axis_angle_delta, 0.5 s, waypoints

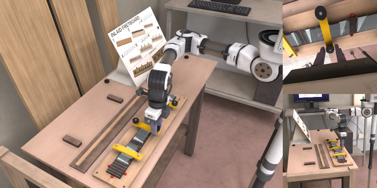R 520 313 60, 0 0 -100, 11 -99 0, 32. Base. Camera 175 887 753, 46 -64 -62, -82 -57 -2

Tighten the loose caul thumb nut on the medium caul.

position: 0.0 0.0 0.1; rotation: 0.00 0.00 1.00 68.7
base: 0.0 0.0 0.0
